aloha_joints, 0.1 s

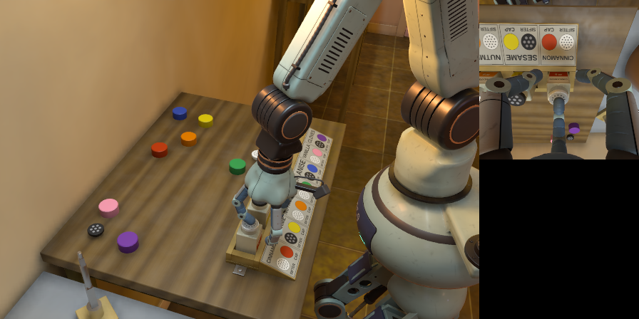R joints -25 11 133 -8 28 -13, 307 146 948, 3 0 -100, 70 71 2, 49, tips 0 -35 147, 30 18 146, -24 13 140. Torso joints 289. Base. Camera 351 750 1570, 1 -79 -61, -100 -5 4
[-0.443, 0.199, 2.317, -0.145, 0.493, -0.226, 0.34, 0.000, -0.035, 0.147, 0.030, 0.018, 0.146, -0.024, 0.013, 0.140, 0.289, 0.000, 0.000, 0.000]

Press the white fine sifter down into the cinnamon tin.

[-0.432, 0.204, 2.300, -0.098, 0.532, -0.279, 0.43, 0.000, -0.035, 0.147, 0.030, 0.018, 0.146, -0.039, 0.024, 0.151, 0.288, 0.000, 0.000, 0.000]
